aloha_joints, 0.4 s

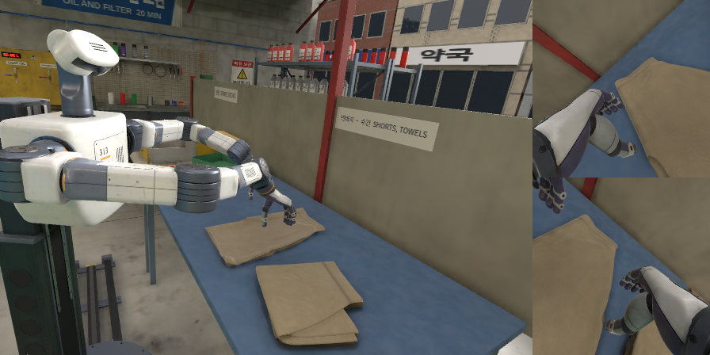R joints 89 -2 -98 71 -118 58 -126, 605 165 113, -1 -1 -100, 87 49 -1, 72, tips 15 3 124, 21 90 125, 4 90 126, -12 91 122, -28 92 108. L joints 83 73 -91 112 -131 72 -105, 544 395 114, 0 1 -100, -89 -46 -1, 72, tips 15 -3 124, 21 -91 126, 4 -90 125, -13 -91 122, -27 -92 108. Torso joints 661. Base. Camera 550 -807 580, 1 95 -30, 100 2 8
[1.452, 1.276, -1.594, 1.962, -2.291, 1.248, -1.828, 0.75, 0.015, -0.003, 0.124, 0.021, -0.091, 0.126, 0.004, -0.090, 0.125, -0.013, -0.091, 0.122, -0.027, -0.092, 0.108, 1.548, -0.030, -1.704, 1.239, -2.057, 1.008, -2.203, 0.75, 0.015, 0.003, 0.124, 0.021, 0.090, 0.125, 0.004, 0.090, 0.126, -0.012, 0.091, 0.122, -0.028, 0.092, 0.108, 0.661, 0.000, 0.000, 0.000]

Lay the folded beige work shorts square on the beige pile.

[1.420, 1.349, -1.609, 2.059, -2.331, 1.246, -1.765, 0.75, 0.015, -0.003, 0.124, 0.021, -0.091, 0.126, 0.004, -0.090, 0.126, -0.013, -0.091, 0.122, -0.027, -0.092, 0.108, 1.489, -0.113, -1.659, 1.062, -2.070, 0.988, -2.306, 0.75, 0.015, 0.003, 0.124, 0.021, 0.090, 0.126, 0.004, 0.090, 0.126, -0.012, 0.091, 0.122, -0.028, 0.092, 0.108, 0.660, 0.000, 0.000, 0.000]
